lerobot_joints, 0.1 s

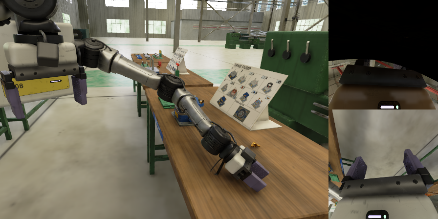R joints 105 26 -88 94 -76 98 -110, 519 -77 1131, 0 0 -100, 0 -100 0, 94. L joints 63 39 -80 61 14 -36 -104, 764 388 844, 84 20 -50, -23 97 0, 54. Torso joints 304. Camera 911 -175 1256, -66 66 -36, 70 72 2
{"right_j1.pos": 104.8, "right_j2.pos": 25.7, "right_j3.pos": -87.6, "right_j4.pos": 94.1, "right_j5.pos": -76.0, "right_j6.pos": 97.7, "right_j7.pos": -110.3, "right_grip.pos": 100, "left_j1.pos": 63.4, "left_j2.pos": 38.9, "left_j3.pos": -80.1, "left_j4.pos": 61.3, "left_j5.pos": 14.5, "left_j6.pos": -35.7, "left_j7.pos": -104.5, "left_grip.pos": 57, "t1.pos": 304.4}

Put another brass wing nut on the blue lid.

{"right_j1.pos": 104.8, "right_j2.pos": 25.7, "right_j3.pos": -87.6, "right_j4.pos": 94.1, "right_j5.pos": -76.0, "right_j6.pos": 97.7, "right_j7.pos": -110.3, "right_grip.pos": 100, "left_j1.pos": 63.2, "left_j2.pos": 39.1, "left_j3.pos": -80.0, "left_j4.pos": 61.7, "left_j5.pos": 13.7, "left_j6.pos": -36.1, "left_j7.pos": -104.2, "left_grip.pos": 15, "t1.pos": 304.4}
